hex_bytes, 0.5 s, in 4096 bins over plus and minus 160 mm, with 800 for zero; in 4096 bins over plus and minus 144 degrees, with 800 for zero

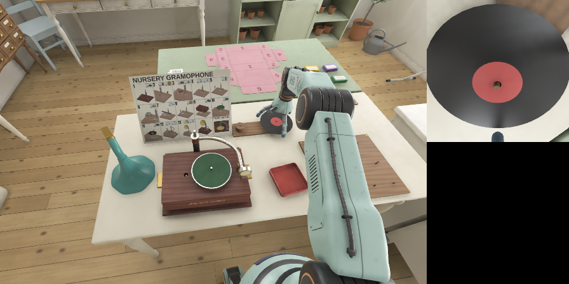R 308 727 654, 0 100 0, -14 0 99, 142, tips 0 -93 140, 80 47 140, -81 46 140. Base. Head -8 54. Camera 759, 0 81 59, 100 0 0

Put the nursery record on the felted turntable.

7FF7FF85C8008008000008008BF8597787B285A89B7A685A800800800800800
